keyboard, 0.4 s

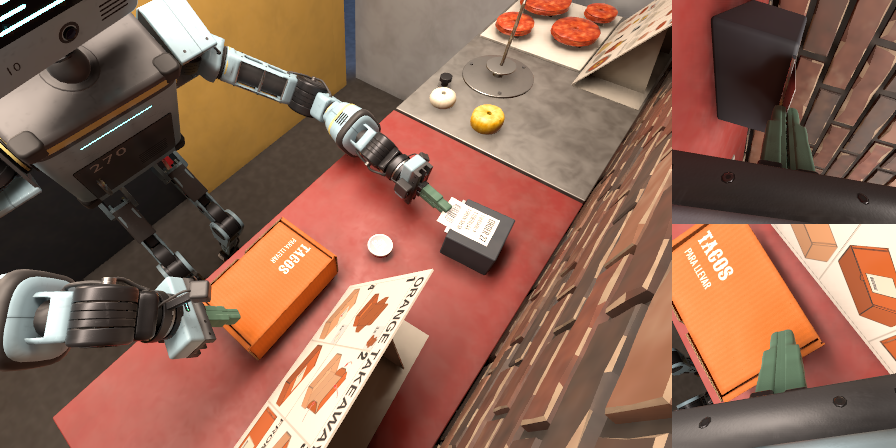R -211 589 197, 45 85 27, 50 0 -87, 0. L 207 662 460, 65 11 -75, 10 -99 -6, 0. Base. Camera 1543, -4 84 54, 100 5 0

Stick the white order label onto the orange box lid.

L> a14 r50 w8 k2 e5 l1
